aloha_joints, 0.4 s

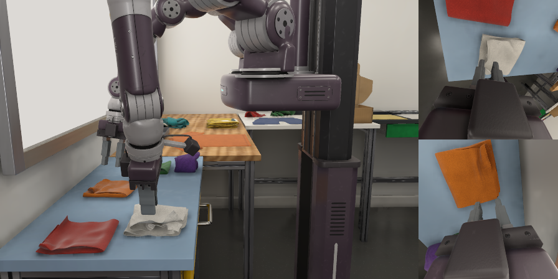R joints -16 37 56 60 24 18 -91, 484 -39 869, 14 17 -98, 99 -10 13, 32. L joints 39 64 -5 126 -109 -17 70, 310 313 869, 4 -32 -95, 0 -95 32, 18. Torso joints 808. Base. Camera 183 993 1136, 0 -98 -19, -100 0 -1
[0.681, 1.116, -0.096, 2.201, -1.906, -0.295, 1.215, 0.19, -0.279, 0.653, 0.978, 1.041, 0.418, 0.306, -1.589, 0.34, 0.808, 0.000, 0.000, 0.000]

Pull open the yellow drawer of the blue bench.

[0.593, 0.961, 0.038, 2.242, -1.439, -0.169, 0.837, 0.19, -0.280, 0.653, 0.978, 1.042, 0.418, 0.305, -1.588, 0.34, 0.808, 0.000, 0.000, 0.000]
